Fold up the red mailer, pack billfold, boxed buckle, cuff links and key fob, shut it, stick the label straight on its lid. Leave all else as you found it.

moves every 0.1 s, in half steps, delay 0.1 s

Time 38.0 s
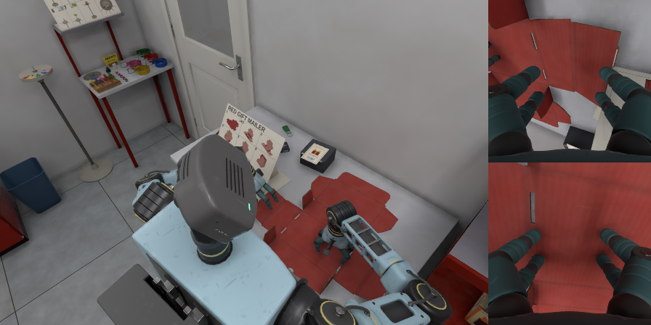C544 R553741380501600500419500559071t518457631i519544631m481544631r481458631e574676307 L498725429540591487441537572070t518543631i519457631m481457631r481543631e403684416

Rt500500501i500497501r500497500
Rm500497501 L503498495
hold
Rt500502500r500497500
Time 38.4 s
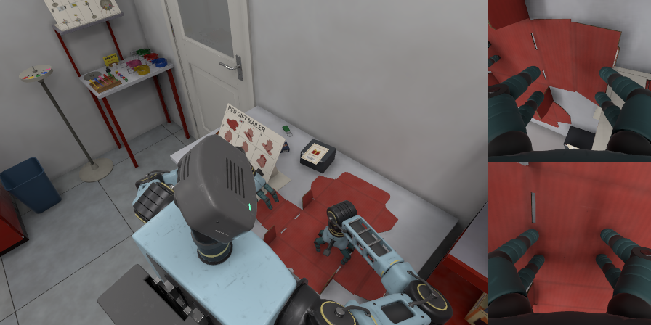C544 R553741380500600500419500559073t518456631i519545631m481544631r481456631e574676307 L499725429540591487441536572070t518543631i519457631m481457631r481543631e403684416

Rt500503500i500494500m500494500r500505500
Rt500508500i500487500m500487500r500514500
Rt500513499i500480498m500479498r500522498
Rm500482498r500517498
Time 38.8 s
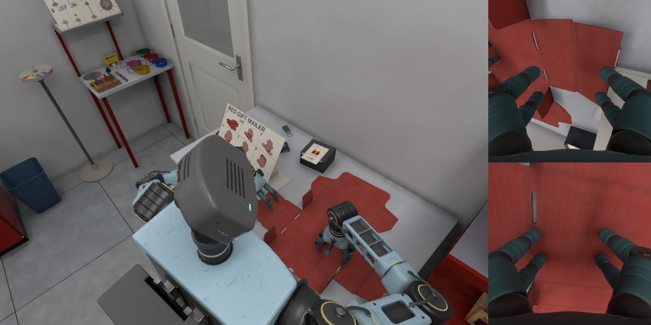C544 R553741380500600500419500559059t518462631i519537631m481537631r481464631e574676307 L499725429540591487441536572070t518543631i519457631m481457631r481543631e403684416

R502512496t500503500i500494500m500494500r500505500 L494504499498500508500
R501514498t500497501i500503501m500504501r500495501 L483508498498498521500
R498516499t500495501i500508501m500508501r500491501 L470514497497498534500
Ri500509501m500510501r500490501 L465518499498498541500
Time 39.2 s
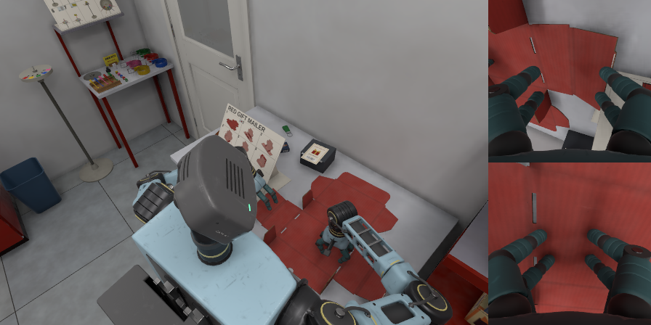C544 R553741380500600500419500559048t519465631i519529630m481529630r481470630e574676307 L496726428532594486438532571070t518543631i519457631m481457631r481543631e405684417

R501516498t500495501i500510501m500510501r500491501 L470524497497498538500
Rt500495501i500510501m500510501r500492501 L482532496498498526500
Rt500495500m500509501 L498532490
Rt500495500i500508501m500508501r500493500 L510526485
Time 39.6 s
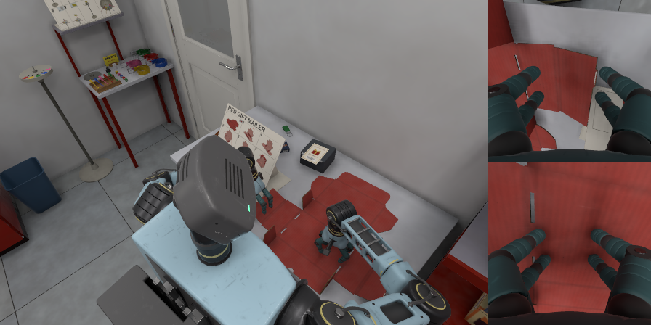C544 R552741380501600500419501559054t519463631i519534631m481533631r481465631e574676308 L492731428516598485432522570070t518543631i519457631m481457631r481543631e410685418

Rt500495500i500508501m500508501 L514514485499500502500
L512506490
L509496491
L510484489498500499500r500497500
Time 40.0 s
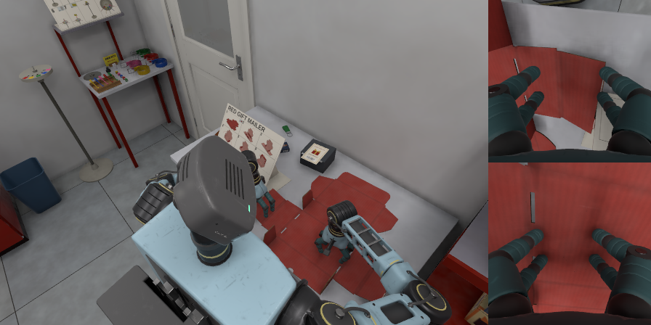C544 R553741380500600500419500559057t519462631i519534631m481534631r481461631e574676307 L494733426515598485432521570070t518543631i519457631m481457631r481545631e411686418

Rt500496500r500497500 L514472485497500496500r500497500
L518466482495500496500
L524466474495500496500
L532470467494500495500r500495500
